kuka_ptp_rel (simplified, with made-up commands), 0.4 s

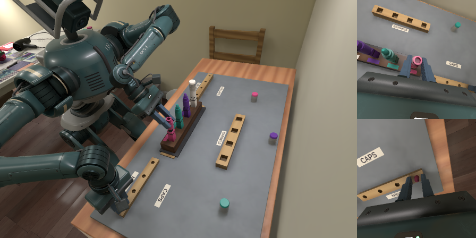R joints 108 70 -112 104 -85 85 43, 429 -371 41, -1 0 -100, -17 -98 1, 23. L joints 113 -5 -101 95 73 -85 -74, 458 -99 137, 64 6 -77, 8 -100 -1, 23. Torso joints 292. Base. Camera 752 -512 604, -39 63 -67, 89 43 -11

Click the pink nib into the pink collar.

R: GRIP(0.0)
L: GRIP(12.8)
